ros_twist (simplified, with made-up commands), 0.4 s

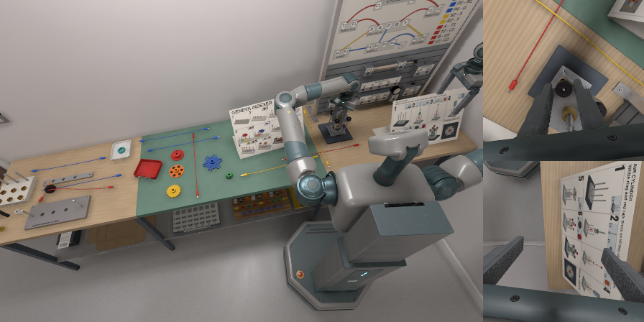R 484 -472 346, 0 0 -100, 100 0 0, 128. L 593 -37 156, 0 0 -100, 62 78 0, 34. Base. Camera -378 445 1192, 58 6 -82, -2 -100 -8

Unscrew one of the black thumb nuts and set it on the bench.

right_twist: {linear: {x: 0.000, y: 0.000, z: 0.000}, angular: {x: 0.00, y: 0.00, z: 0.00}}
right_gripper: {position: 0.128}
left_twist: {linear: {x: 0.000, y: 0.000, z: 0.000}, angular: {x: 0.00, y: -0.01, z: 0.00}}
left_gripper: {position: 0.000}
cmd_vel: {linear: {x: 0.000, y: 0.000}, angular: {z: 0.000}}
